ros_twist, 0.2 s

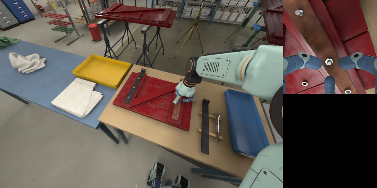R 436 190 64, -1 0 -100, -77 -63 1, 30, tips 0 -22 133, 20 12 132, -21 12 132. Base. Camera 39 244 582, 52 27 -81, 46 -89 0

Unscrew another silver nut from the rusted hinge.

twist: {linear: {x: 0.005, y: 0.000, z: -0.048}, angular: {x: 0.00, y: -0.05, z: -0.07}}
gripper: {position: 0.023}
thumb: {thumb_x: 0.000, thumb_y: 0.000, thumb_z: 0.000}
index: {index_x: -0.008, index_y: -0.009, index_z: 0.000}
middle: {middle_x: 0.008, middle_y: -0.004, middle_z: 0.000}
cmd_vel: {linear: {x: 0.000, y: 0.000}, angular: {z: 0.00}}
